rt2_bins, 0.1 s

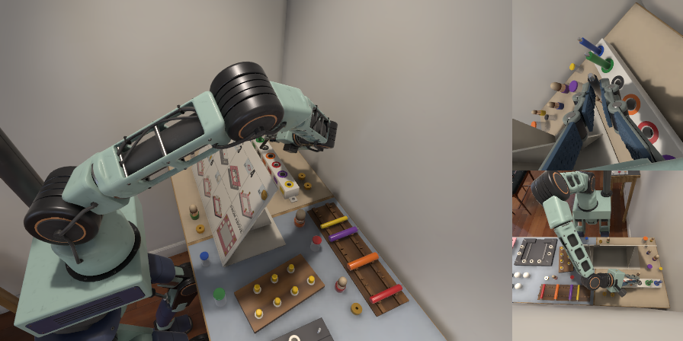R 556 293 127, -15 81 -57, 83 -21 -51, 11. Base. Camera 226 -401 714, 26 67 -70, 93 -37 0

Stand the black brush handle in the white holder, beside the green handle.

0 128 136 129 124 105 146 243 128 128 128
